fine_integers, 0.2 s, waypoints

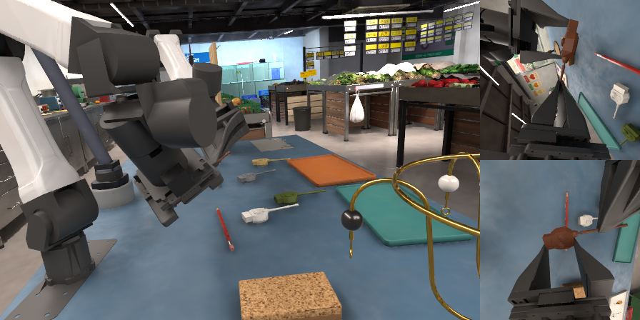R 244 -247 104, 24 50 -83, 79 39 47, 46. L 289 -199 137, 36 -86 -35, 27 46 -85, 4. Camera 360 -707 274, -4 96 -26, 100 2 -8
24361,-24667,10387,-14571,-25911,-9025,4620,28859,-19899,13718,443,22611,-14302,384

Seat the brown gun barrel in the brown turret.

24422,-24596,10465,-14551,-25892,-9132,4418,28778,-19915,13727,455,22622,-14323,16
